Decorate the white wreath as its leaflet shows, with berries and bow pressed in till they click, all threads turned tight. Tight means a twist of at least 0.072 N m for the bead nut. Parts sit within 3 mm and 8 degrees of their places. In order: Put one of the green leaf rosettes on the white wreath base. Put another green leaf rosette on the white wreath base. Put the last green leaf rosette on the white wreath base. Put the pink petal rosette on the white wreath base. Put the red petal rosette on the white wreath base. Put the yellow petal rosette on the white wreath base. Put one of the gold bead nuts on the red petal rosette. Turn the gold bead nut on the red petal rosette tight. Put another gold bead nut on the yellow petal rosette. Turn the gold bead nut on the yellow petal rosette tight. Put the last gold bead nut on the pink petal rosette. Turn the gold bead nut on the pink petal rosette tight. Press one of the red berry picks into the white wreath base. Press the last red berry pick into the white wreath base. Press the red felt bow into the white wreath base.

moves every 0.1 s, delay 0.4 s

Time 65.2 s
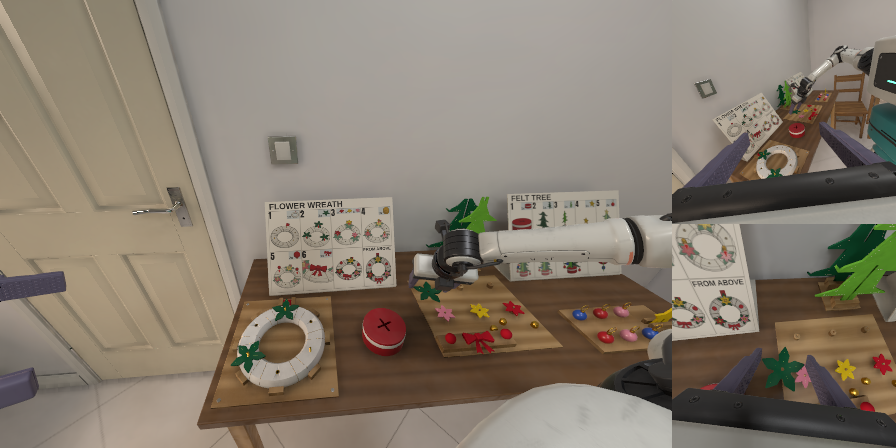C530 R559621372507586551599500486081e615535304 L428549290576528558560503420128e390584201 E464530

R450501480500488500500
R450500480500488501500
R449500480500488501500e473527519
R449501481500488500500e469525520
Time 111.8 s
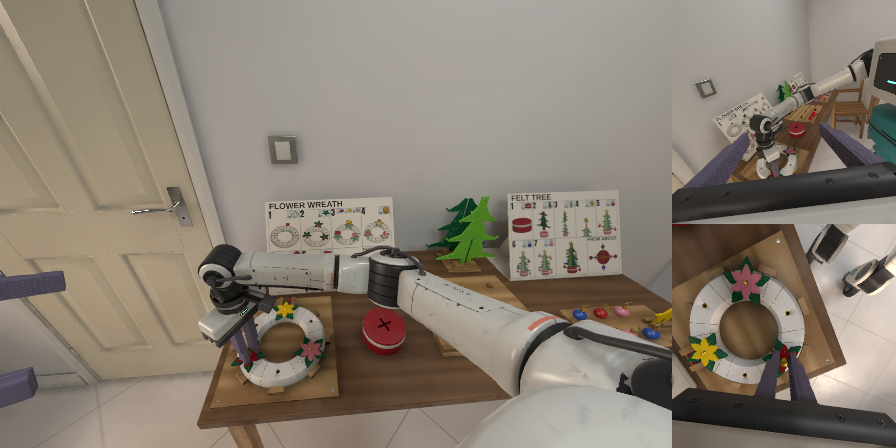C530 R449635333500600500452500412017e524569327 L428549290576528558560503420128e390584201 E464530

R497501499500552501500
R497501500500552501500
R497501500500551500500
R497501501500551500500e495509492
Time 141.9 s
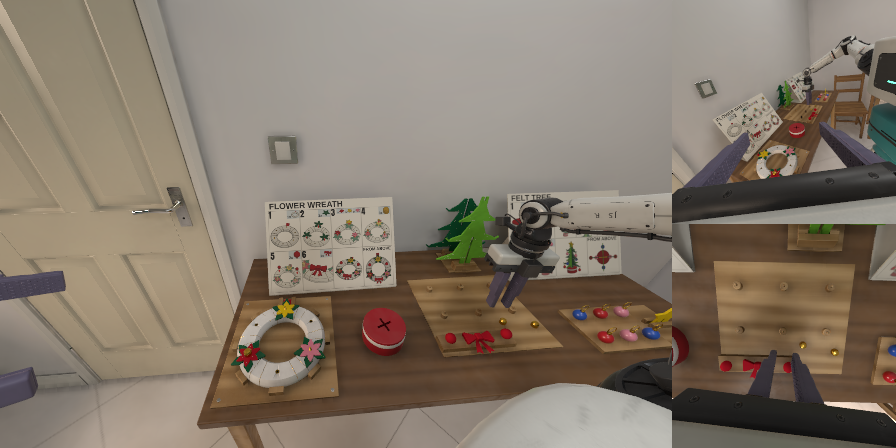C530 R609622360500600500600500497028e619523292 L428549290576528558560503420128e390584201 E464530

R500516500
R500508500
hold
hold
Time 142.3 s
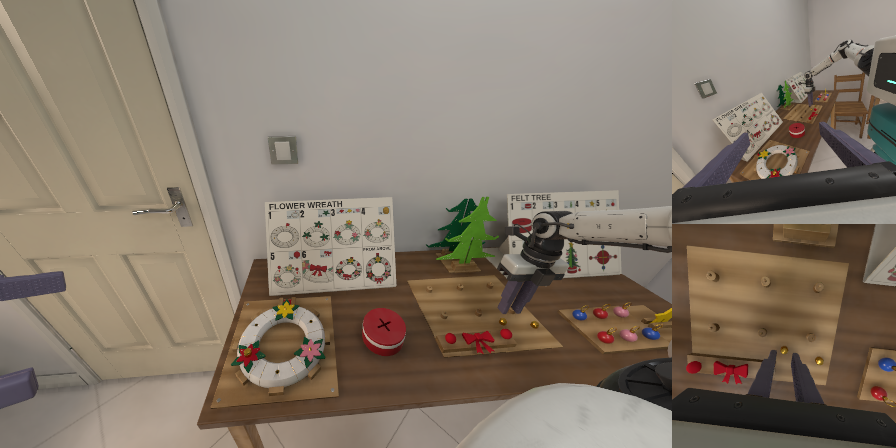C530 R618632361499600500600501504028e619528296 L428549290576528558560503420128e390584201 E464530

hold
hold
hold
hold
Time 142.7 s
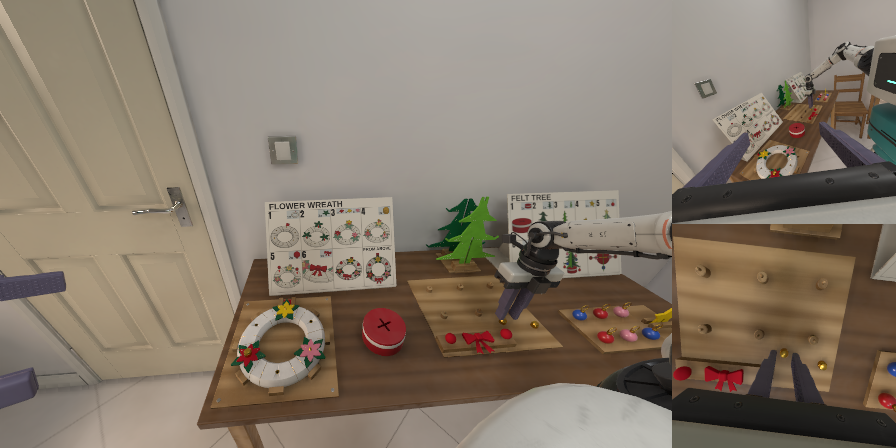C530 R618637361500600500600500504028e618530297 L428549290576528558560503420128e390584201 E464530

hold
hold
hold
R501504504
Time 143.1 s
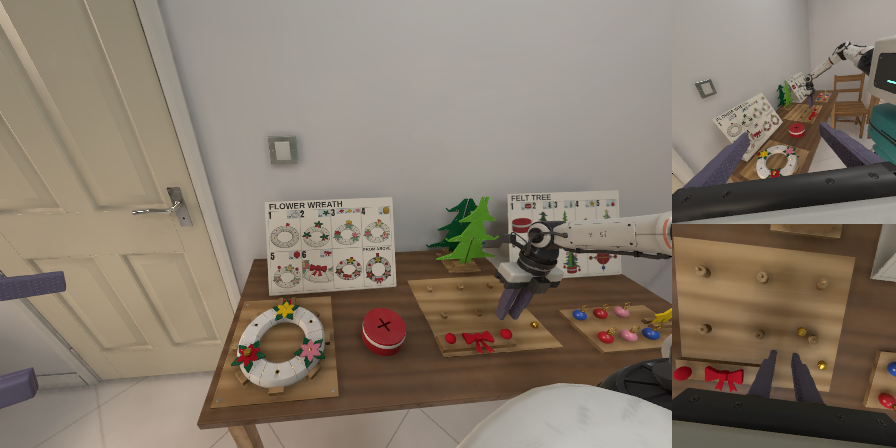C530 R618637361500600500600500504028e618529297 L428549290576528558560503420128e390584201 E464530

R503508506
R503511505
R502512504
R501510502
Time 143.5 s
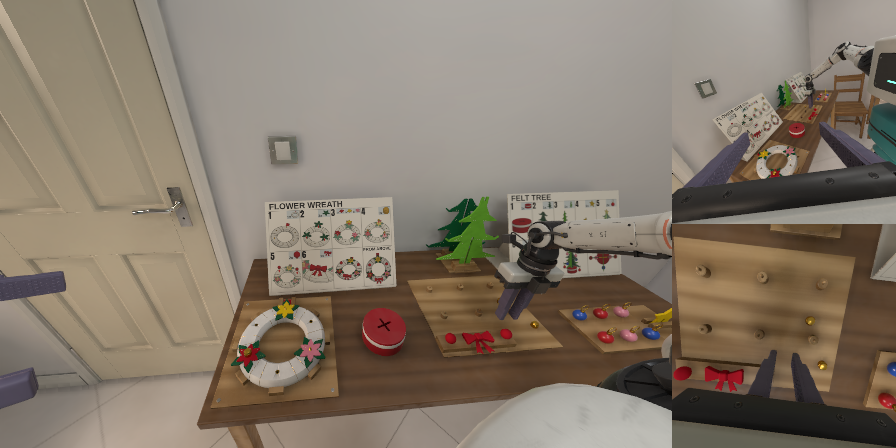C530 R618637361500600500600500504028e618530298 L428549290576528558560503420128e390584201 E464530

R500506501
R500503500
hold
hold
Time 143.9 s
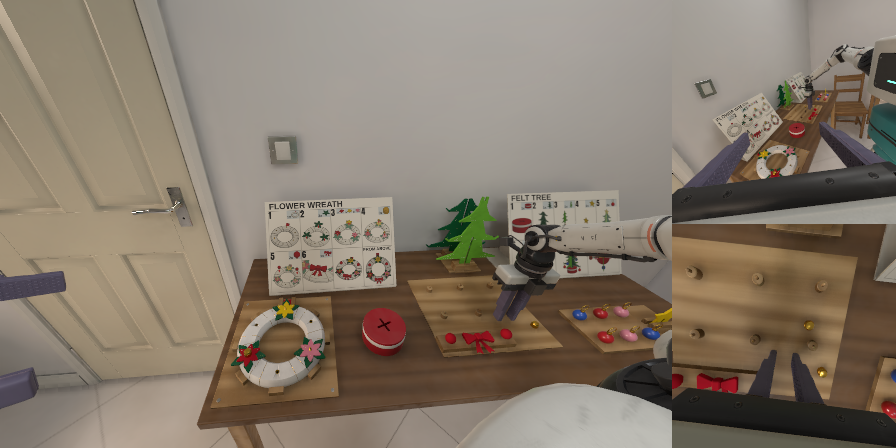C530 R619641363500600500600500504028e617533300 L428549290576528558560503420128e390584201 E464530

hold
R501490500
R501478501
R503467505
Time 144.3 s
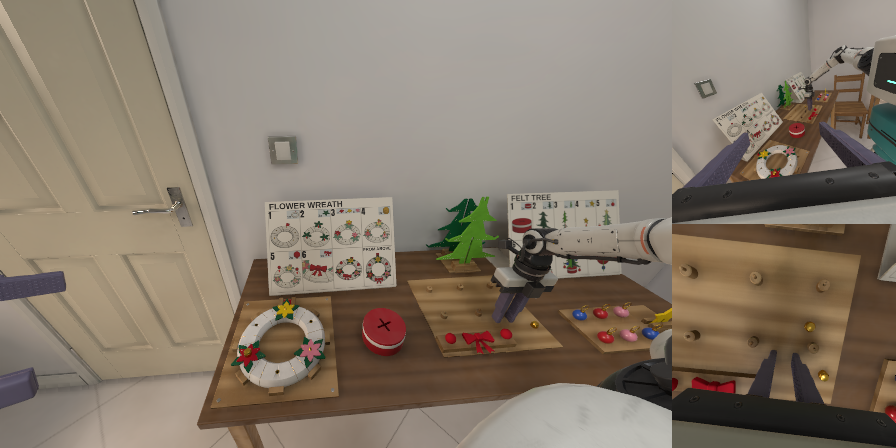C530 R619643363500600500600500504028e617534301 L428549290576528558560503420128e390584201 E464530

R506464512
R513476527500500500500
R518494537
R515512531
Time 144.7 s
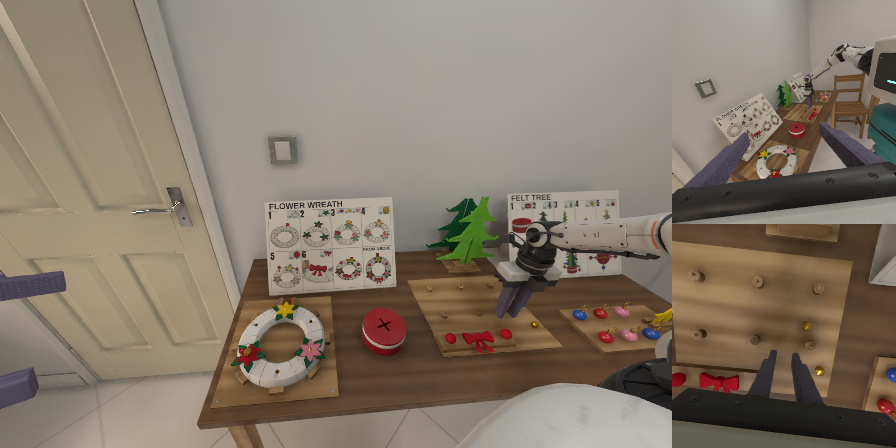C530 R619636364500600500600500504028e617532299 L428549290576528558560503420128e390584201 E464530

R510521520
R505520510
R502516503
R501509500
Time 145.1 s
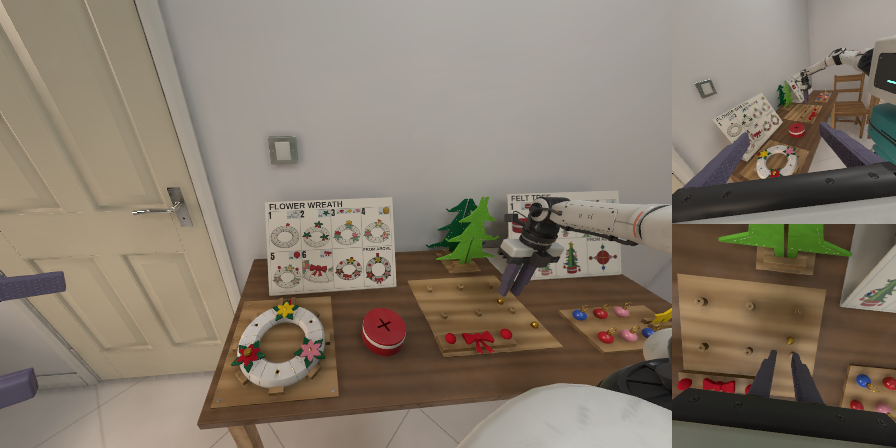C530 R625629376499600500600501503028e615536303 L428549290576528558560503420128e390584201 E464530

R500504500
hold
hold
hold
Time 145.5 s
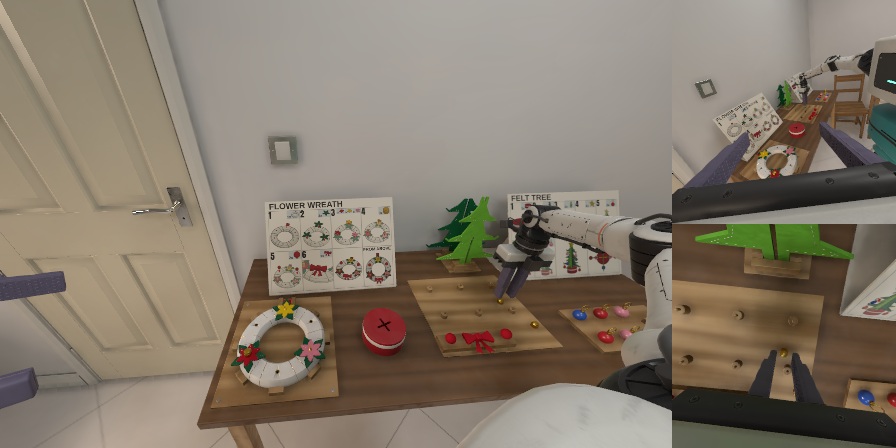C530 R627636379500600500600500504028e610545310 L428549290576528558560503420128e390584201 E464530

R500504500
R500509501
R500512501
R500512500
R500509500
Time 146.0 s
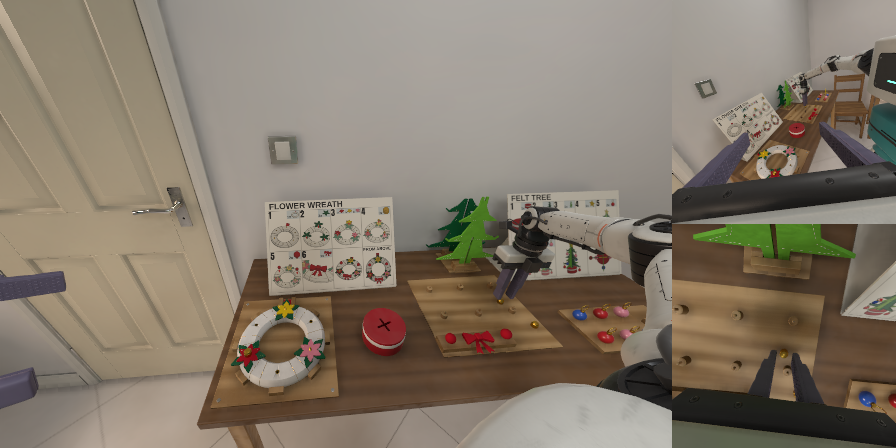C530 R627637379500600500600500504028e610546310 L428549290576528558560503420128e390584201 E464530

R500505500
hold
hold
hold
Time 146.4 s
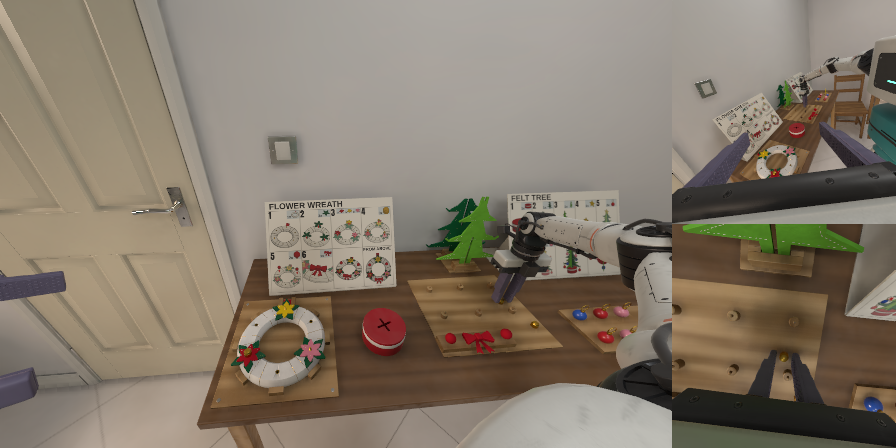C530 R627641379500600500600500504028e609548311 L428549290576528558560503420128e390584201 E464530

hold
R500500500500500500482
hold
hold
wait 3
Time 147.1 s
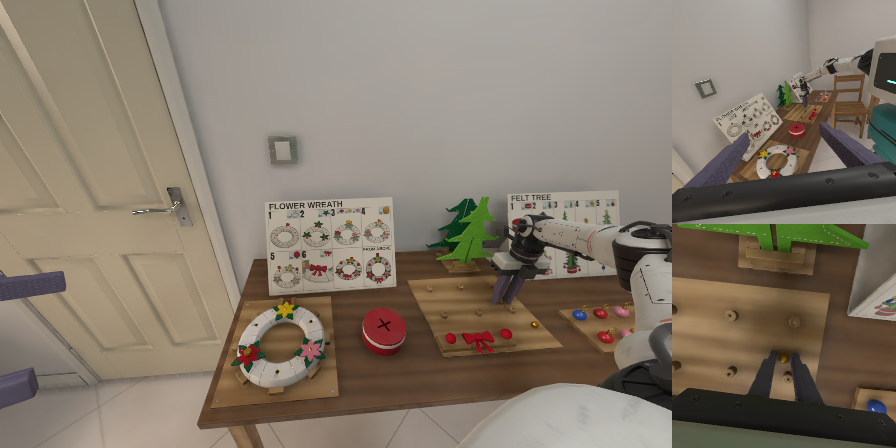C530 R627643379500600500600500504028e608549312 L428549290576528558560503420128e390584201 E464530

R500495500
R500485500
R500473500500497500504
R500463500500490500500
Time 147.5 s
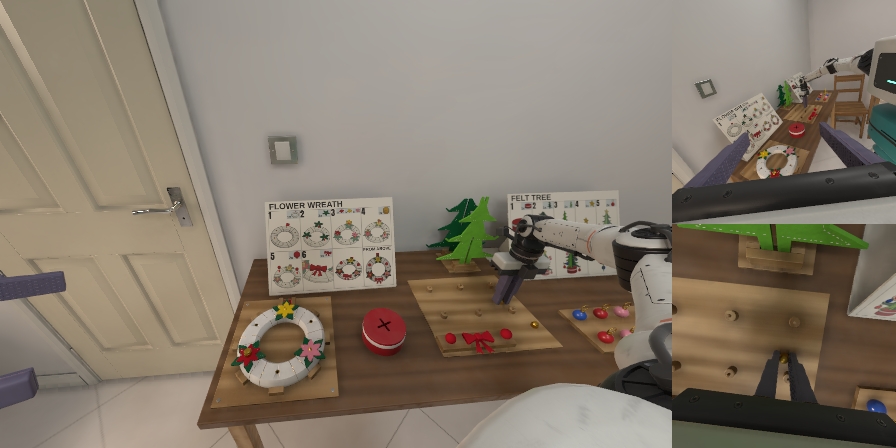C530 R627643379500600500600500504017e608549312 L428549290576528558560503420128e390584201 E464530

R492461499500480500500
R476467498500469501500
R462478497499464500500
R453490496499465500500
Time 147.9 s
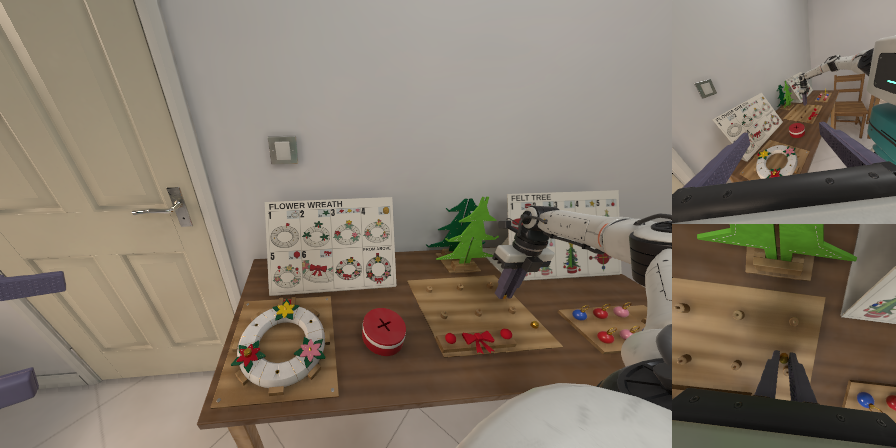C530 R627632379500600500599500511017e611543309 L428549290576528558560503420128e390584201 E464530

R449499496499467501500
R448501496500468501500
R447501496500468501500
R447500496500468501500
